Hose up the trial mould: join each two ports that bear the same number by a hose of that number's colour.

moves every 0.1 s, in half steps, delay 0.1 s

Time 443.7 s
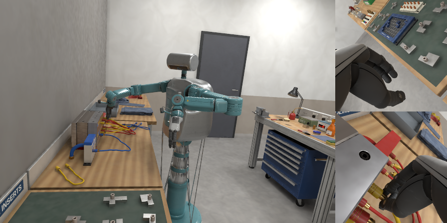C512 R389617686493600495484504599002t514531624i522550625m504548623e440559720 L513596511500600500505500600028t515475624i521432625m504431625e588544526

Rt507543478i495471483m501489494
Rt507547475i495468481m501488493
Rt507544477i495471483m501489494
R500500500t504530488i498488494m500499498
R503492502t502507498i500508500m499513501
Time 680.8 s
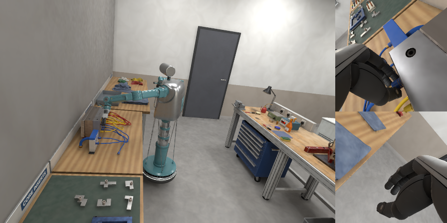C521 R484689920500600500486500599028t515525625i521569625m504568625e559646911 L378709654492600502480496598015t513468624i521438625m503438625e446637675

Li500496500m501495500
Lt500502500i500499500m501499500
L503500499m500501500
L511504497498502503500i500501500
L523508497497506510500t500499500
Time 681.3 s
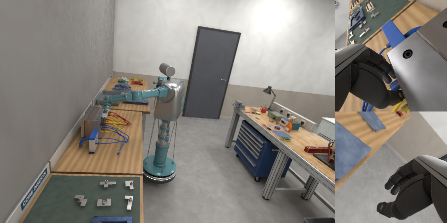C521 R484689920500600500486500599028t515525625i521569625m504568625e559646911 L378709654492600502480496598026t515473624i521433625m504433625e447637674

L530510497497510512500
L529510498498510511500m500501500
L518506501
hold
L500500500502500501500
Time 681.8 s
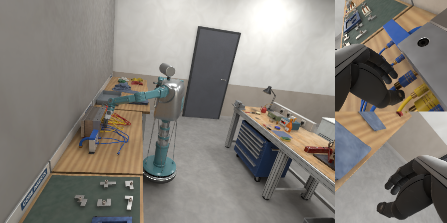C521 R484689919500600500485500599028t515525625i521569625m504568625e559646911 L384710654484599501486497599024t515473624i521433625m504434625e455637666

Lt500498500i500501500m500502500
Lt500496500i500503500m500504500
Lm500504500
Lt500496500i500504500m500504500
Lt500502500i500504500m500504500
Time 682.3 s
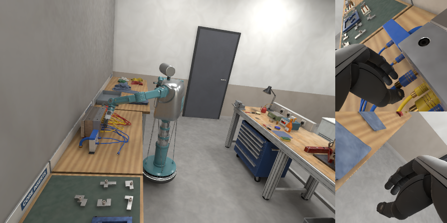C521 R484689920500600500486500599028t515525625i521569625m504568625e559646911 L383710654484599502486496599018t515470624i521436625m504438625e455637666

Lt500502500m500504500
Li500504500m500504500
Li500504500m500504500
Li500504500m500505500
Li500504500m500505500
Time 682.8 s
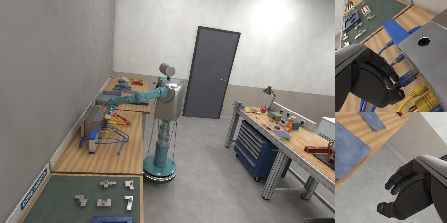C521 R484689920500600500485500599028t515525625i521569625m504568625e559646911 L383711654484599502486496599014t515471624i521442625m504444625e455637666

Li500504500m500505500
Li500504500m500505500
Li500505500m500505500
Li500505500m500505500
Lt500490498i500505498m501503498
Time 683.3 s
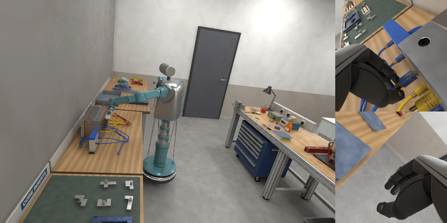C521 R484689919500600500485500599028t515525625i521569625m504568625e559646911 L384710654484599502486496599009t515472624i521447626m504450626e456637666

Lt502472491i499516492m501509495
Lt505457480i497526485m502514491
Lt506455476i495528483m501516490
Li493526485m502516491
Lt507456477i495528484
